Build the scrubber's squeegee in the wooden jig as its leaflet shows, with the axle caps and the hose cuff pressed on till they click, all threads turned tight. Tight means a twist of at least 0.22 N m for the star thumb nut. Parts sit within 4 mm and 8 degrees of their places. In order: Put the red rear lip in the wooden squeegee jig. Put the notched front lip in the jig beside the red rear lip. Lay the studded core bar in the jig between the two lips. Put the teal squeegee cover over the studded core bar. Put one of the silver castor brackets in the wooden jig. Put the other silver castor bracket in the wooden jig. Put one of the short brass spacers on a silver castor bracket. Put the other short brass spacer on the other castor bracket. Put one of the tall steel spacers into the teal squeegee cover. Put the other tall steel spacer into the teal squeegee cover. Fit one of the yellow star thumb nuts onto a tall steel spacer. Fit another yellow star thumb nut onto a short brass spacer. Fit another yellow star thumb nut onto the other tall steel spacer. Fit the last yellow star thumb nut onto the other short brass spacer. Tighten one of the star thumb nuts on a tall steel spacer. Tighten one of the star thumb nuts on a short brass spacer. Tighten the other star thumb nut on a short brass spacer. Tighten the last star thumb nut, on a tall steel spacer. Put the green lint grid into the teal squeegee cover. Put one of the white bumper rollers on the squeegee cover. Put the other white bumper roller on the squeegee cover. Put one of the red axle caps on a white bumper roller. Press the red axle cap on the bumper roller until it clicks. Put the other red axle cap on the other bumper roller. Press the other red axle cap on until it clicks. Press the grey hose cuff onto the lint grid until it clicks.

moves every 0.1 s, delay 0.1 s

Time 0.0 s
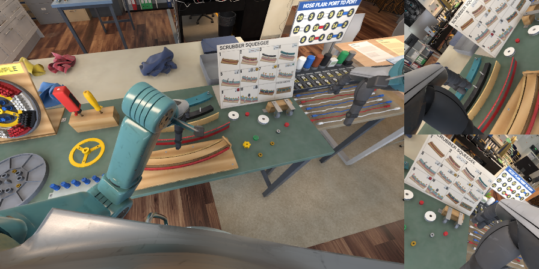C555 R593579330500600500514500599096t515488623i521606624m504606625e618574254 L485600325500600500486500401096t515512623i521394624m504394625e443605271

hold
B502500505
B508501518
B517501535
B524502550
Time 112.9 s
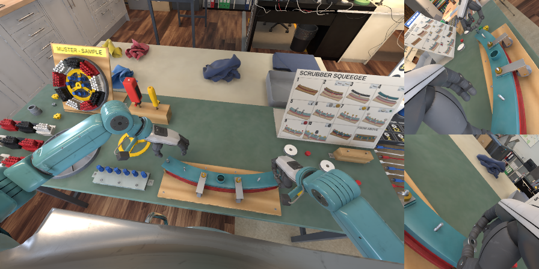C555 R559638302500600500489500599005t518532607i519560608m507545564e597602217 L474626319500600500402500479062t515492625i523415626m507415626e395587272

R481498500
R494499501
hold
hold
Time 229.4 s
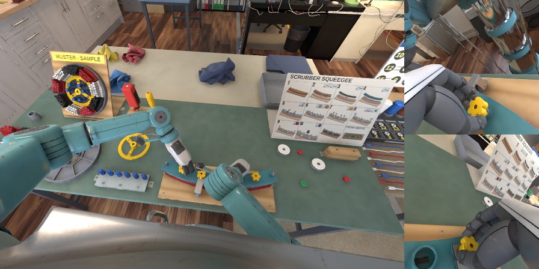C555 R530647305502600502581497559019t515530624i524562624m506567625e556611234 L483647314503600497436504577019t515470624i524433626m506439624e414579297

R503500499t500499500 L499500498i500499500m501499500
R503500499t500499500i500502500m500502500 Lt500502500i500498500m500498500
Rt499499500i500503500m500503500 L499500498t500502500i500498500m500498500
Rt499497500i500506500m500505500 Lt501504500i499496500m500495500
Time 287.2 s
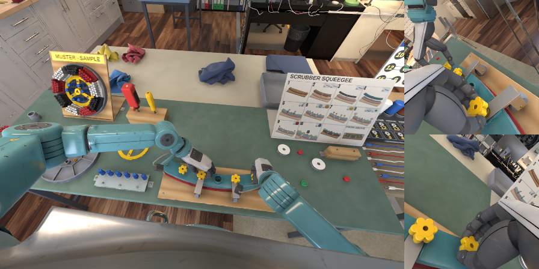C555 R548647305501600503543497590019t515530624i524562624m507566625e582608227 L500647309503600499409503540019t515469623i524433625m506438624e416577300

R501500501500550499500t501519494i499494498m499488495 L501501499500551500500t501485495i499512496m500506497
R501500500500533500500t500507498i500498499m500495498 L500500498500535500500t500494499i500504499m500502499
R501500499500513500500t500499500i500501500m500501500 L499499498500514501500t501500500i500499500m500499500
R502500499i500501500 L498500497t501501500i499498500m500499500
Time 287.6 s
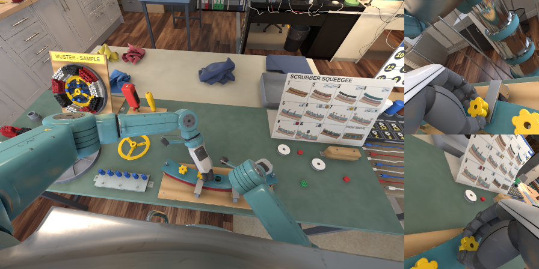C555 R549647306502600502585497552020t515529624i524562624m506567625e565611230 L500647308503600497446504584020t514470623i524433625m506438624e429577303

R502500499t500499500i499502500m500502500 L498500497t501501500i499498500m500498500
R502500499t499499500i499503500m500502500 Lt501502500i500498500m500497500
Rt499495500i500506500m500505500 Lt501505500i500495500m501493500
Rt499494500i500508501m500504500 Lt502506500i500496500m501491501
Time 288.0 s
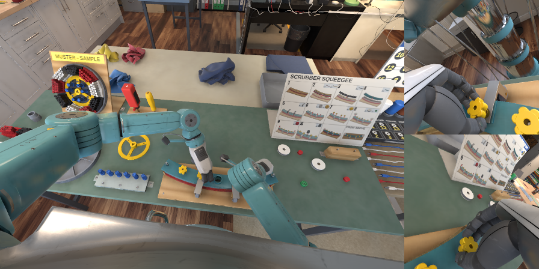C555 R549647306503600502586497551026t516526624i524565624m506569625e565611230 L500647308502600497447503584025t514473623i524430625m506436624e429577303

Rt499494500i500507501 Lt502506501i500499500m501491501
R499500500500497500500i500503501 L500500500500497500500
R499500500500479500500t500499500e526497494 L500500500500480500500t500501501m500499501
R500500500500459500500t500501500 L500500500500460500500m500502500
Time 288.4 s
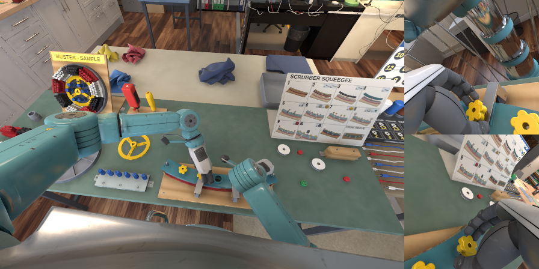C555 R549647306503600502583497556037t515520624i524572626m506573625e569611229 L500647308502600497442503582038t516480624i524427625m507426625e426577303

R500500498500450500500 L499500500500450500500e457500486
R499500498500449500500 L499500500500449500500
R499500499500450500500e563473500 L500499500500451499500e467515472
R500499500500452501500 L501499499500452499500e475529460
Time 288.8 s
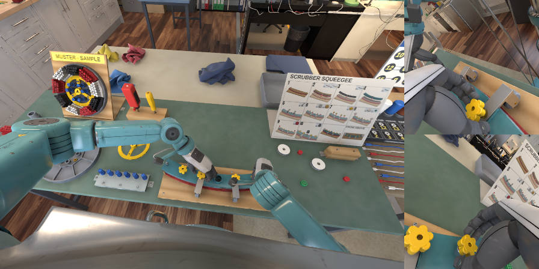C555 R549647305502600503527496596036t515521624i524572626m506573625e595603226 L499647308502600499403502525036t516479625i524428625m507428625e410579295

R500499499500451501500 L500500499501451499500
R500500498499449501500 L500499500501450499500
R501500499499449501500 L500499501501450499500
R502499500500453501500 L500499502501452500500
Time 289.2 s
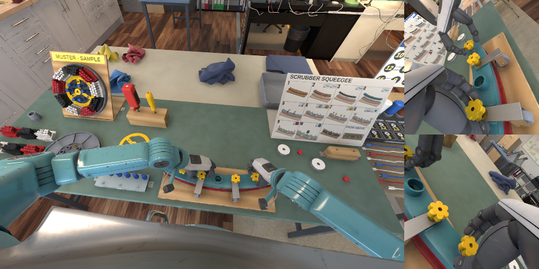C555 R549648305500600503456497590036t515521624i524572626m506573625e615587235 L499647307503600500410503456036t516479625i524428625m507428625e407594277

R502499500500456501500 L499499501501454500500
R502499500500458501500 L499500500501456500500
R502499502500459501500 L500500499501458501500
R502499502499458501500 L500500499501458501500
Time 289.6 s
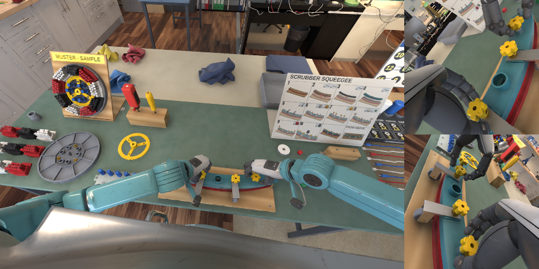C555 R550648304498600502411498546036t515521624i524572626m506573625e620576248 L499647308502600502455503411036t516479625i524428625m507428625e419606260

R501499501499453501500 L500500499501453501500e549517477
R500498501500448501500 L500501499500448501500e556512483
R499499501500446501500 L501500500500445501500
R500499502499451500500t500502500i500496500m500497500 L501499499500450501500t499496500i500503500m500503500e557500492
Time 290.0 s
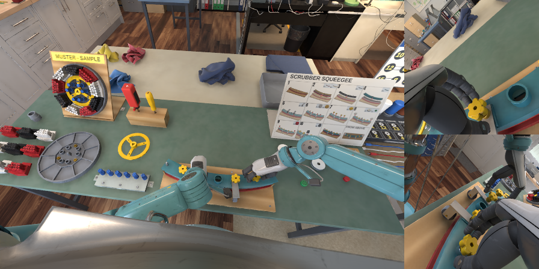C555 R550647305497600500403497478036t515521624i524572626m506573625e612576262 L499647307500600503524503403036t516479625i524428625m507428625e441611252

R500499501499470500500t500508500i500494500m500491500 L501499497500470501500t499490500i500509500m500508500
R501499500t500511500i500494500m500489500 L500500498501489501500t500498500i500501500m499500500
R501500499500498499500t500506501i500494500m500495500 Lt501492498i500503499m499503499
R502500500t500500499i500498500m500499499 L499500498t502483495i499507498m499506498
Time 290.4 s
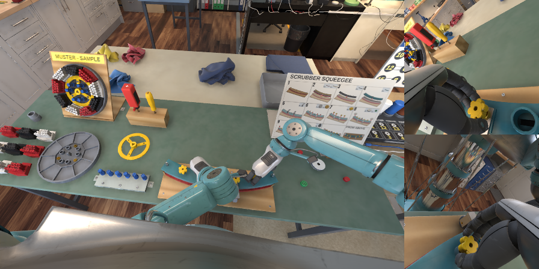C555 R550647305497600498417496445025t515527625i524566626m506566626e607576268 L499647307498600503558504418028t515475625i524431625m506431625e450611251

Rt501510497i499495498m500494497 L500500498t502483495i499509498m500508498
R502500499500505500500t502520493i498491497m500489495 L500500499500505500500t501489497m500504499
R501500498500524500500t502524492i498488496m499485494 L499500500500524500500t502488497i498510498m500502499e471501507
R500501498500544500500t502521493e527496469 L498501501500544500500i498511497
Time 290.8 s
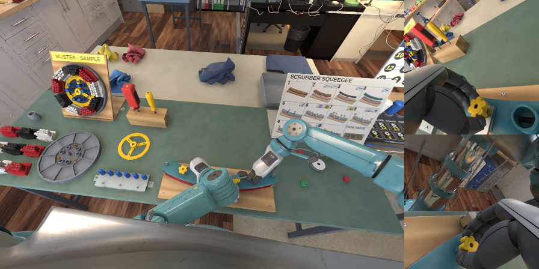C555 R551647304497600499413497450020t515530623i524563625m507567625e610576265 L499647306498600503552504414020t515469623i524431625m506437624e445611252

R499501498500553500500t502522493i499489497m499484494 L498501502500553500500t501484495i498513496m500505498
R499501499500553500500m500483494 L498500502499553500500t501482494i498514496m500506498
R499501499500549501500i498491497e516501466 L499500502499548500500t501480493i498515496m500507498e447482527
R499501499500544501500i498491497e508511465 L499500502500543500500t501480493i498516496
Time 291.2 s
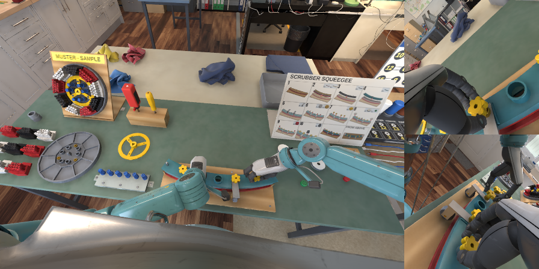C555 R550648304498600501402498521018t515531624i524561625m506566626e620574251 L498647307501600503481503402019t516469623i524432625m506438623e421606261

R499501499500541501500 L500500501500541500500t501479492m500508497
R499501499500541500500 L500501501499542500500t501479493
R499501499501542500500 L500501501499543500500
R498501500501545500500 L501501500499545500500
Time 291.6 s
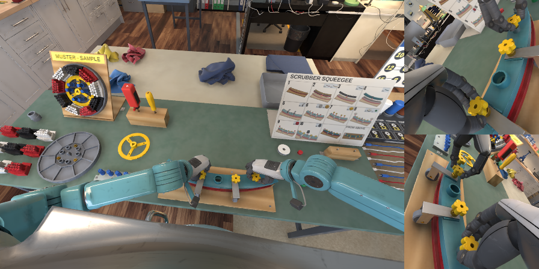C555 R549647304498600502431497573018t515531624i524561625m506566626e618583237 L498647308502600503428503431018t516468623i524432626m506438624e408595274

R499500501500548500500 L501501500499548500500
R499500501500549500500 L501501500499547499500
R500500501501547500500 L500501500499545500500
R500500501501546500500 L500501500499544501500
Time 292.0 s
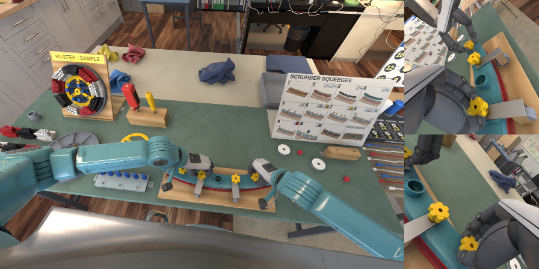C555 R548647304500600503492497600018t515530624i524561625m506566626e602599227 L499647308503600501400504491018t514468624i524433626m506438624e407580292

R500501501500546500500 L501502500499545501500
R500501501500547500500 L501501500499547500500
R501500501500550499500 L501501499499550500500
R501500501500552499500t501519493i498493497m500486494 L501501498499551500500t502483494i498514496m500507497
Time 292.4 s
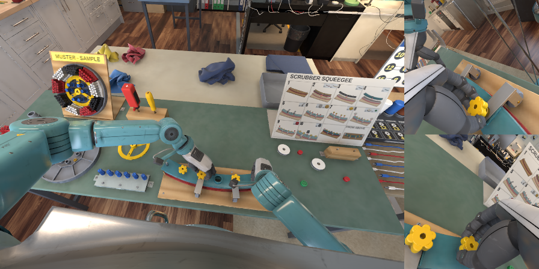C555 R548647306501600503556497583018t516530624i524561625m506566626e576610227 L500647309503600499417503555018t514468624i524432626m506437624e420576302

R501500500500537499500t500508498i499497499m500494498e457505513 L501500498499536500500t501493498i499506499m500503499
R501500499500516499500t499500500i500501500m500501500 L499500497500516501500t501500500i500499500m500499500
R502499498t500499500i500501500m500501500 Lt500501500
R502500498500500500500t500499500i500502500m500502500 L498500496t500501500i500498500m500498500
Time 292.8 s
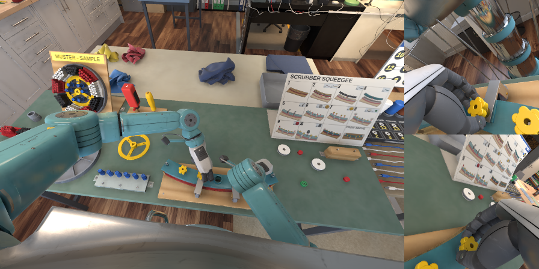C555 R549647306503600502585496552021t516529624i524562625m506567626e565611230 L500647308502600497446504584021t514470624i524431626m506437624e429576304

Rt500498500i500502500m500502500 Lt501501500i500498500m500497500
R502500499t499496500i500505500m500504500 Lt502504500i500495500m500494500
Rt499493500i499509501m500505500 Lt502507500i500497500m501491501
Rt498493500i499510500m500503499 Lt503507500m501491501
